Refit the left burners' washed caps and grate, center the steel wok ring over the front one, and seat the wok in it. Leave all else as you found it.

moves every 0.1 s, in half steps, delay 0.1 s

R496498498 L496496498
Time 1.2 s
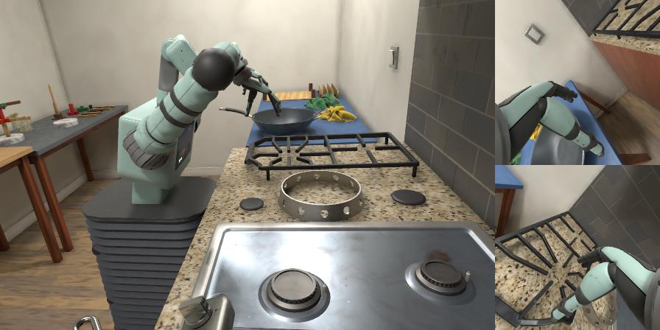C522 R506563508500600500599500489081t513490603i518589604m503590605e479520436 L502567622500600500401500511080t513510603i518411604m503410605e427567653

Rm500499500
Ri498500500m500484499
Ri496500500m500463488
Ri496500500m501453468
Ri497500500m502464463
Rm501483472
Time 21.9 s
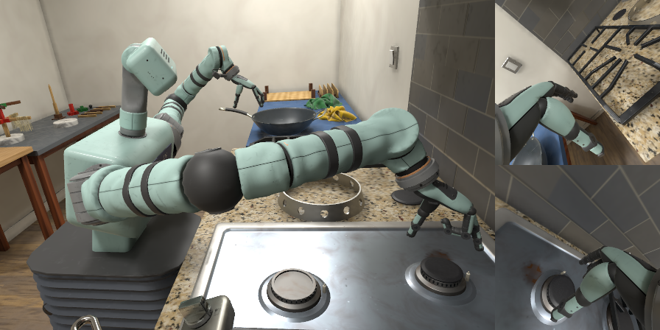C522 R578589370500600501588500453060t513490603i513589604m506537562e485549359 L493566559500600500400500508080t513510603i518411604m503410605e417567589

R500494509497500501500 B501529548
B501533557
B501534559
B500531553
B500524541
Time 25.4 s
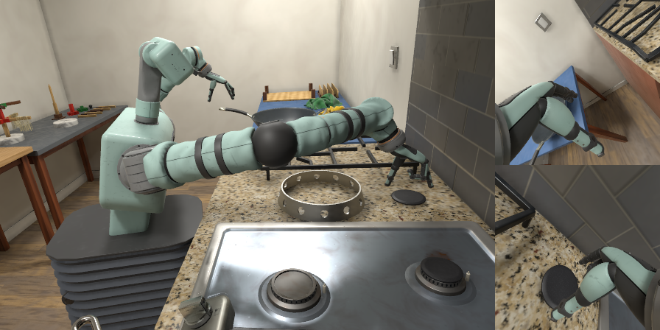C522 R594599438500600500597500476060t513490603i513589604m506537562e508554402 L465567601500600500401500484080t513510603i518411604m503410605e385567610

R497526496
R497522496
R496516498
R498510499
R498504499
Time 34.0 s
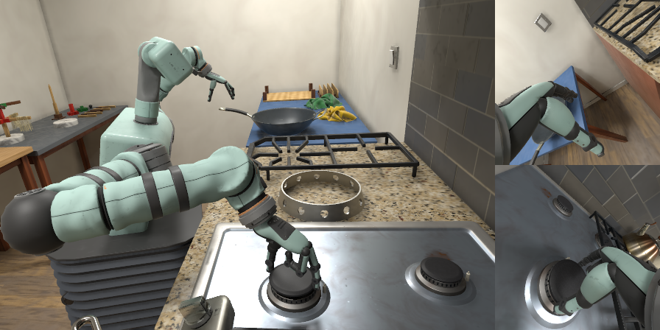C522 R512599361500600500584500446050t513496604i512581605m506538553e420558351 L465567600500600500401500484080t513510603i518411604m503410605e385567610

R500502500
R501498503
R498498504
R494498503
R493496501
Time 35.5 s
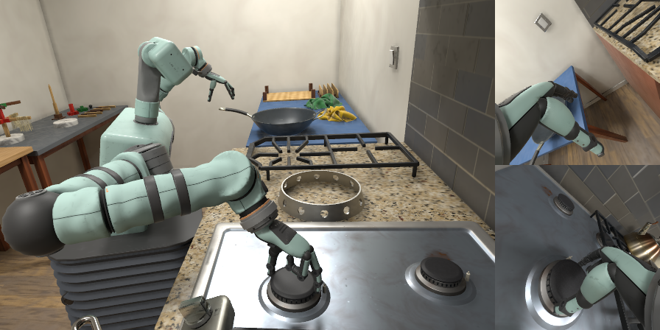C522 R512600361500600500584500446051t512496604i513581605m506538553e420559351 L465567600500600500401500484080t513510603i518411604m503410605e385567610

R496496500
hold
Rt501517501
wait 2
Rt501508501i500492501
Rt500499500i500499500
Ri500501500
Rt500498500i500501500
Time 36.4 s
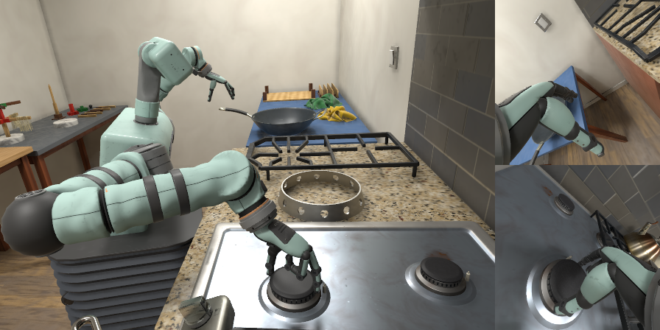C522 R511600361500600500584500446053t512495604i513583605m506538553e420559351 L465567600500600500401500484080t513510603i518411604m503410605e385567610

Rt500498500i500502500
Rt500498500i500502500
Rt500495499i500507499m500499503
Ri500505499m500499506
Rt501498499m500499506
Rt501500500m500500505
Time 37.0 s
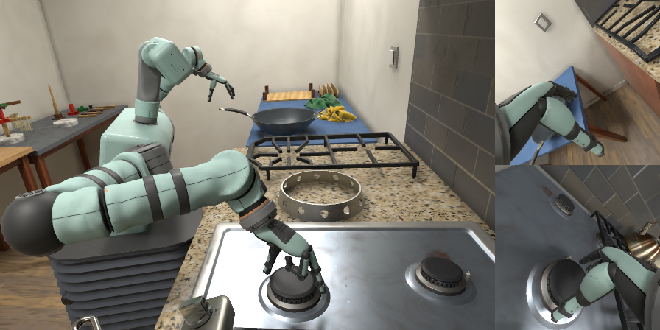C522 R511600361500600500584500446061t512489603i513590603m506536558e420559351 L465567600500600500401500484080t513510603i518411604m503410605e385567610

Ri500499500m500500504
hold
hold
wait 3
R498494499m500500501
R498488499
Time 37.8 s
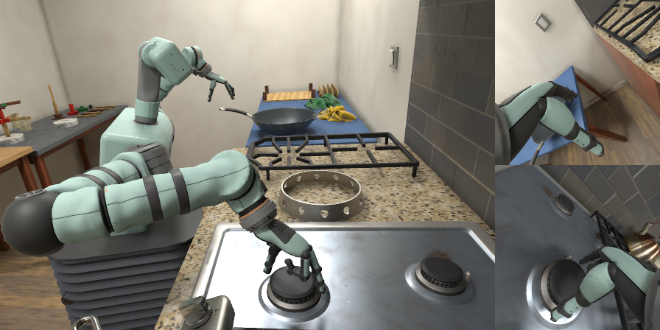C522 R511600361500600500584500446060t513489603i513589603m506536562e420559351 L465567600500600500401500484080t513510603i518411604m503410605e385567610

R497482501
R497478501
R498478499
R498486499
R498492499
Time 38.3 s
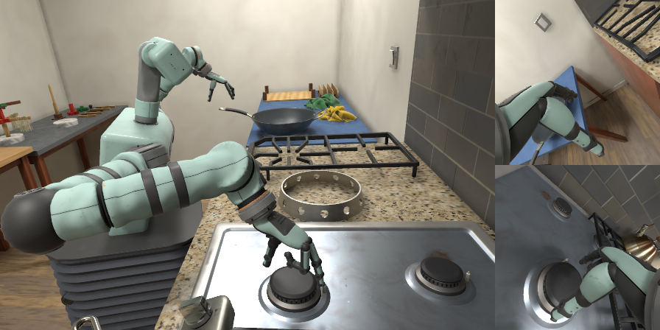C522 R511595361500600500584500446060t513489603i513589603m506536563e420558351 L465567600500600500401500484080t513510603i518411604m503410605e385567610

hold
R498496499
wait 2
R498496499 L498496499
R496484498e492436512 L496484500e494484499
R495464497499500497500e487368525 L494466499501500498500e486460497
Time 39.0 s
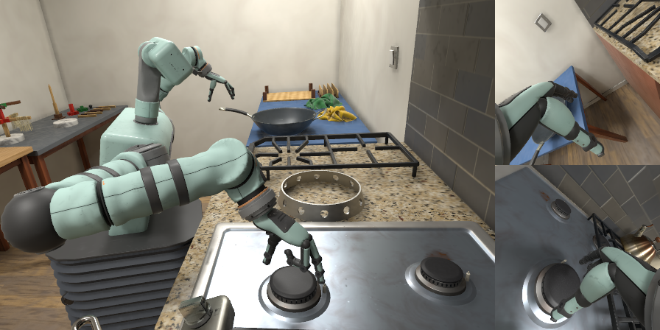C522 R511594361500600500584500446060t513489603i513589603m506536563e420552352 L465565600500600500401500484080t513510603i518411604m503410605e385565610

R493452501e495346531 L491452500e484444496
R495450502e506358532 L493450501e489440499
R497458501e516380531 L498456499e496446500
R503472499e521400524 L504468500e495454502
R503490499501500503500e523426525 L507486499499500502500
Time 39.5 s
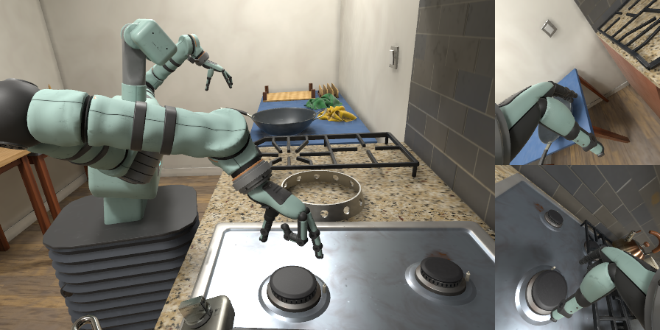C522 R511581361501600500584499446060t513489603i513589603m506536563e421516360 L465554600501600500401501484080t513510603i518411604m503410605e382550609

R500502500e516462522 L503498499
hold
hold
hold
hold
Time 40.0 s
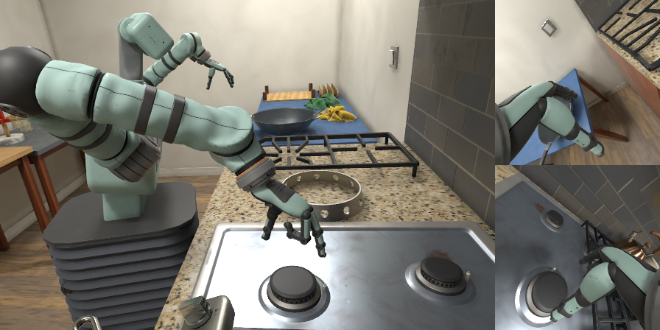C522 R512582362500600500584500446060t513489603i513589603m506536563e423511363 L466554600500600500401500484080t513510603i518411604m503410605e382550609

hold
hold
hold
hold
L499498502
L500500504496498498500
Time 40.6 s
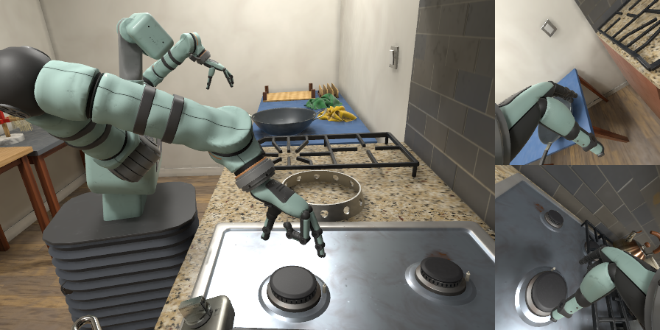C522 R511582361500600500584500446060t513489603i513589603m506536563e423511363 L465554600500600500401500484080t513510603i518411604m503410605e382550609

L503504511493496496500e501516503
L506510519491494495500e506528505
L510516525488492494500e511534506
L515522528483490494500e511540506
L522530527480490492500e515546506
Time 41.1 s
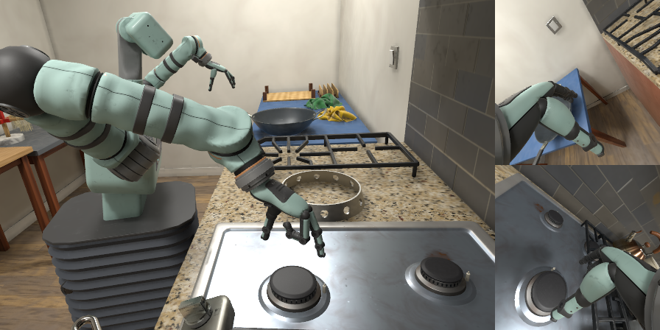C522 R511582361500600500584500446060t513489603i513589603m506536563e423511363 L468557605504599491402502478080t513510603i518411604m503410605e384557611

Re500502500 L531536527478492491500e524556506
L541544521475494492500e537562506
L554550512474496493500e547566504
L569556502473498495500e560566502
L584560485473502495500e575560498
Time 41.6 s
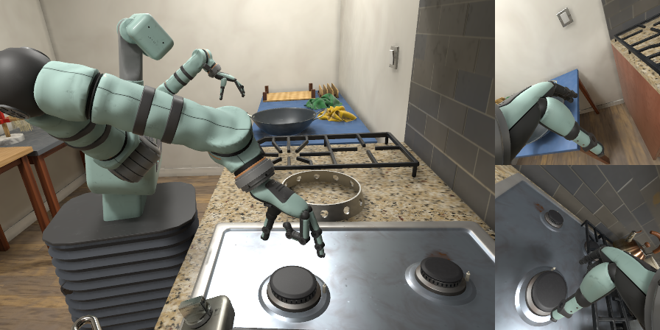C522 R511582362500600500584500446060t513489603i513589603m506536563e423511363 L481570610512594468404502472080t513510603i518411604m503410605e395574612

L600560464474506498500e589558494
L611554442479510501500e605548489
R499498497 L618546419484516501500e615538483
L622534399488520501500e621524475
L620522380495520502500e626508466
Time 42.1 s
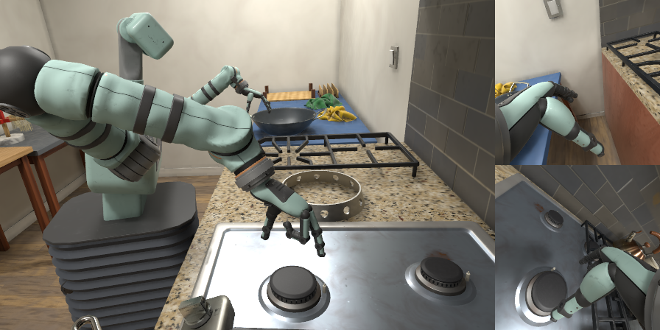C522 R512582362500600500584500446060t513489603i513589603m506536563e423511363 L511586595506585448402496482080t513510603i518411604m503410605e425584608

L613510367504522502500e625492459
L604500360509524500500e623476453
L593492359516524499500e615462447
L580486366521520498500e606448442
L568480377524516497500e592440439
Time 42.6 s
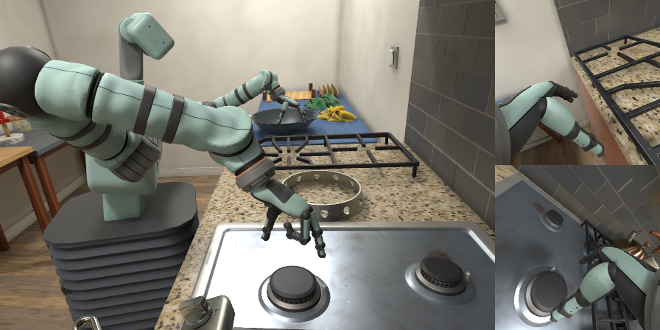C522 R512582361500600500584500446060t513489603i513589603m506536563e422511363 L540588558491589455400493505080t513510603i518411604m503410605e458575595

L558478392527512496500e579436439
L549476408530508493500e567432440
L542474427530504491500e554434443
L536470444528502490500e541438447
L528470458525500490500e531444453
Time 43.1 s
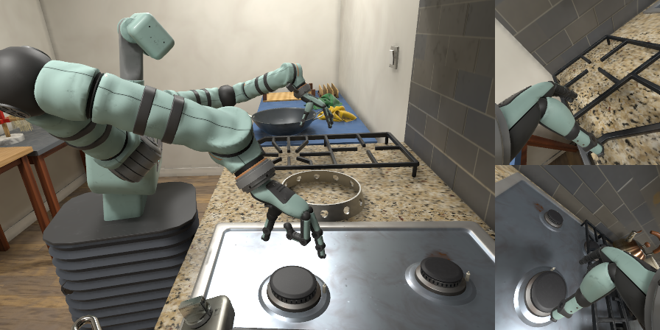C522 R512582361500600500584500446060t513489603i513589603m506536563e422511363 L556583533492598482401494512080t513510603i518411604m503410605e475557579

L522470471521500490500e523452460
L517474480518500491500e515464467
L511478488513498493500e511474474
L505486496507498495500e508486484
L500492500
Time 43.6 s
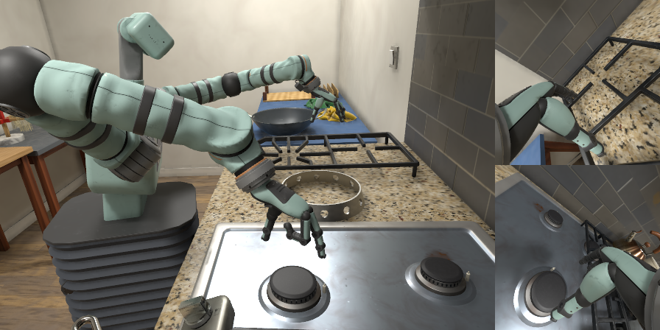C522 R512582361500600500584500446060t513489603i513589603m506536563e422511363 L562577527499600499401499511080t513510603i518411604m503410605e479547572

L497496501
hold
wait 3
L496496503
L494494503
hold
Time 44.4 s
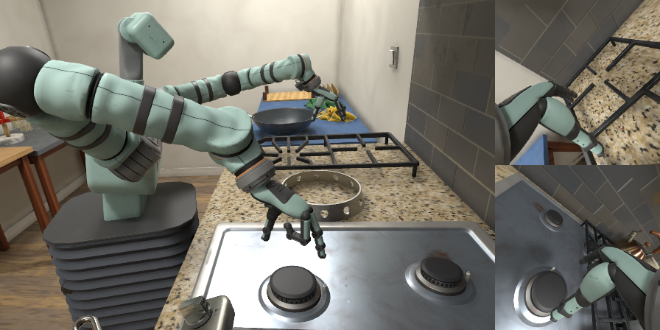C522 R512582361500600500584500446060t513489603i513589603m506536563e422511363 L562576527500600500401500510080t513510603i518411604m503410605e479547572

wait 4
Ri501500501m499501508
Ri503500501m498511527
Ri504500501m498535540
Ri504500500m499546532
Rm500542516
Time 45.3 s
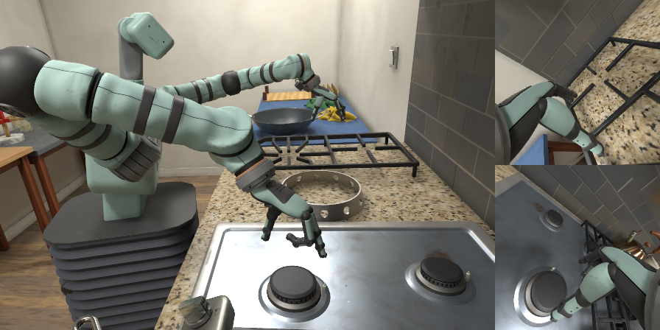C522 R512582361500600500584500446070t513489603i516589604m503554598e422511363 L562576527500600500401500510080t513510603i518411604m503410605e479547572

Rm500525503
Rm500512500
Ri500503499
hold
hold
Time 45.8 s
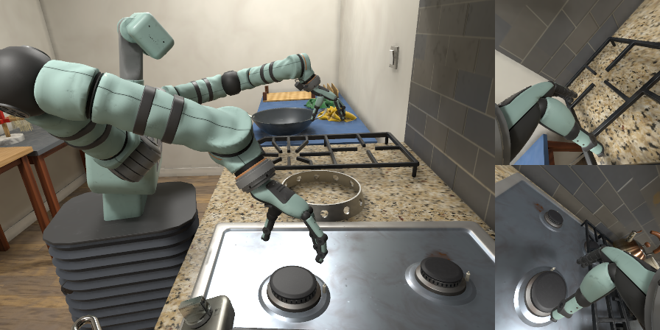C522 R512582361500600500584500446081t513489603i518587605m503590605e422511363 L562576527500600500401500510080t513510603i518411604m503410605e479547572

R498496517t500509501i500496500m500496500 Lt500497501i500503501m500504500
R500496538500496500500t500514501i500490501m500490500 L497500501t500491501i500509501m500509500
R505498565500492500500t500516501i500489500m500488500 L496504503t500488501i500511501m500512500
R507498587500492500500t500513500m500488500 L498506504t500488500i500512500m500512500
R507498600500490500500t500513500i500493499m500488500 L498508504t500489500i500511500m500512500
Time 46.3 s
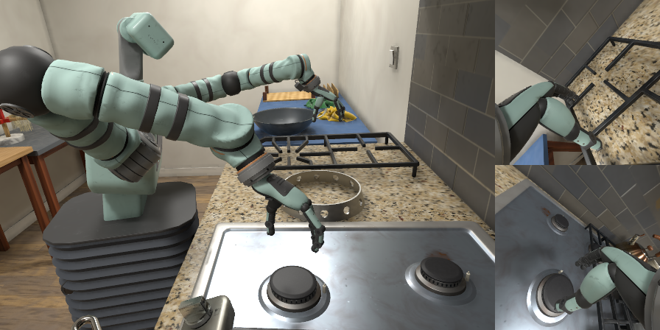C522 R513582372500600500586500449062t513504604i517577606m503579605e426512362 L561577527500600500401500510067t513501605i518421606m503420605e479548572

R508496607500488500500t500514500i500489500m500488500 L497508501t500489500i500511500m500512500
R509498608500488500500t500507500i500488500m500488500e574548471 L497508501t500487500i500511500m500512500
R510500607500488500500t500504500i500488500m500489500e594582458 L497508501t500488500i500511500m500511500
R507498587501490498500t500503500i500495500m500495500 L497506501t500491499i500505499m500503499
R505496565503494499500t500499500i500499500m500500499e607662463 L497502501t500501500i500502500m500501500
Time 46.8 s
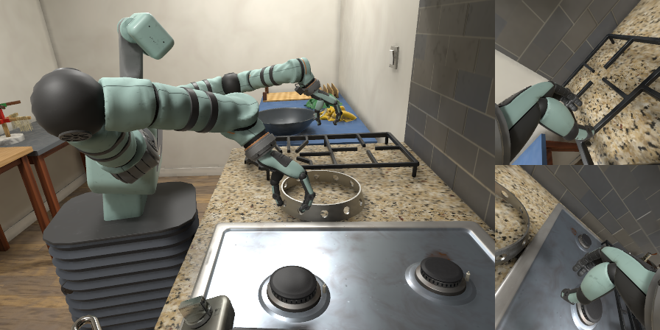C522 R516583401500600498591500459033t513516604i517562605m504562605e447529354 L562580527500600500401500510033t513484605i518438606m504438605e479549573

R503498560503494499500t500505499i500497499m500499499e602638490 L496502500t500499500i500502500m500502500
R504500579502492501500t500501500i500498500m500498500 L496504500t501489497i500509498m500505499
R508498598500490500500t500503500i500498500m500499501 L496506503t500498500i500502500m500502500
R508496612500488500500t500507499i500495499m500498500e609508568 L497508505500500500500t500491498i500506499m500503499
R508496612500488500500t500502500i500499500m500499500e595482574 L498508504t499504501i500496501m500499501
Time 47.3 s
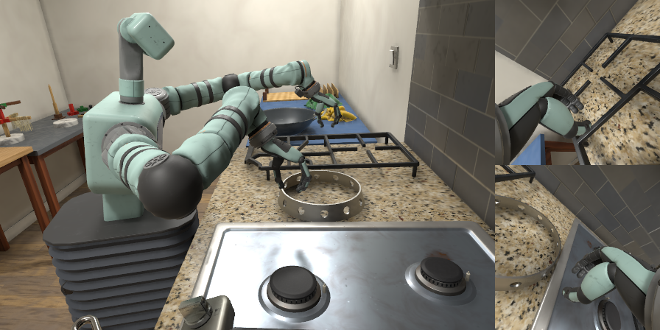C522 R518583422500600500594500465028t513520604i517559605m504561605e476550362 L562582527500600500401500510023t513477604i518443605m504441605e479551573

R508496607500488500500t500498500i500501500e584474582 L497506501
R507496605500488500500e574474583 L496506500
R509498606502490501500e564468589 L496508500
R510498607503490499500e553466593 L497508501
R509498606503488499500e543468592 L497506501
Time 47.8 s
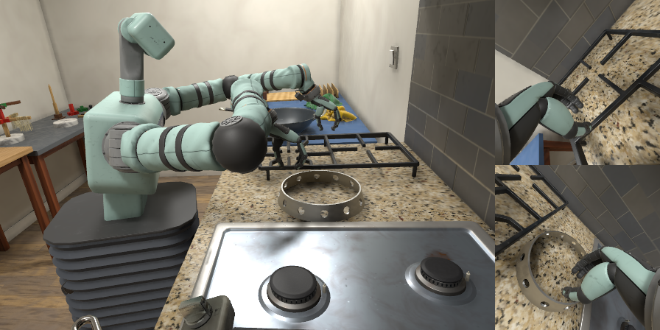C522 R520583453500600499597500476028t513519604i517559605m504560605e496540387 L562585527500600500401500510027t512480604i518440605m504440605e479552573

R508498607502488501500e535466594 L497506501
R508504603502488501500e526468594 L496508500
R509512597503490499500e518474588 L496506500
R507518578503492499500e513488572 L498504499
R506522555504492500500 L498502499
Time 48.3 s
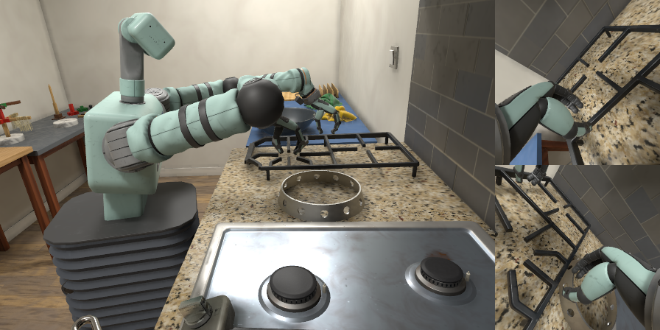C522 R523585481501600498599499486028t513519604i517559605m504560605e502532412 L562588527500600500401500511027t512480604i518440605m504440605e479553574

R503516529 L496500498
R500506509
hold
R498498499500500500500
hold
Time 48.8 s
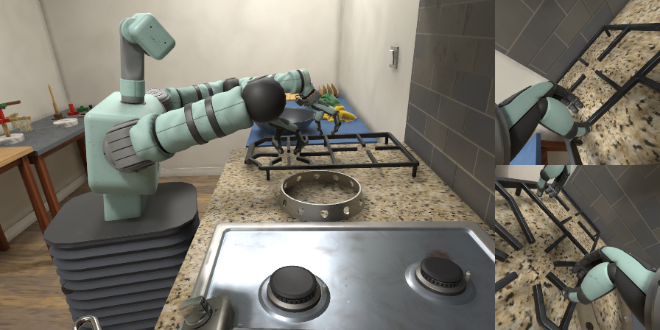C522 R524588487500600500599500489028t513519604i517559605m504560605e503534415 L562588527500600500401500511027t512480604i518440605m504440605e479554574

hold
hold
hold
hold
R497498496 L497496496
hold
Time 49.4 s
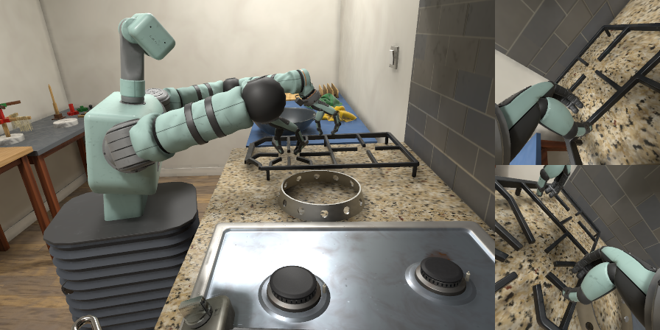C522 R524589487500600500599500489028t513519604i517559605m504560605e503534415 L562588527500600500401500511027t512480604i518440605m504440605e479554574

hold
L498498499
R497504501 L498506499
R497514501500498500500e502506505 L496514498
R497524501e502504505 L496524498
R496532503e504512505 L498532499501500498500
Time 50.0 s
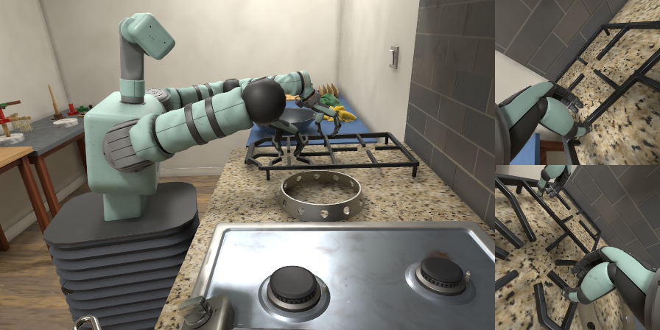C522 R524591487500600500599500490028t513519604i517559605m504560605e503534416 L562591527500600500401500510027t512480604i518440605m504440605e479555574

R497534501e506520505 L498536499
R498530499 L498530499
R498526499 L496524498
R498516499e502506505 L496516498
R498506499e499494502 L496506498
